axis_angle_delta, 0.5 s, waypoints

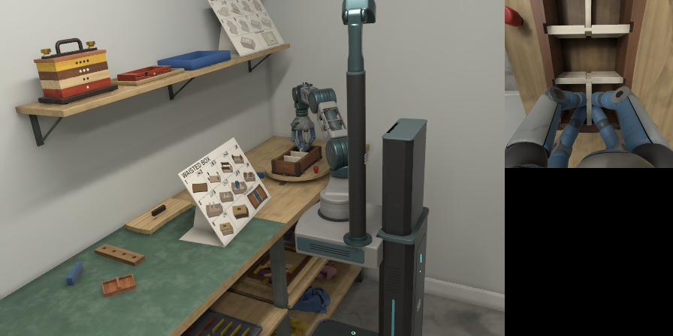R 440 -529 101, 0 0 -100, 69 -73 0, 12, tips 0 -15 156, 16 0 157, 0 16 157, -15 0 157. Base. Camera -485 1410 817, 50 -79 -35, -86 -51 -9

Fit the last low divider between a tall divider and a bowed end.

position: 0.1 0.0 -1.3; gripper: 0.0; thumb: 0.0 0.8 -0.4; index: -1.3 0.0 -0.7; middle: -0.1 -1.5 -0.8; ring: 1.6 0.0 -0.9
base: 0.0 0.0 0.0
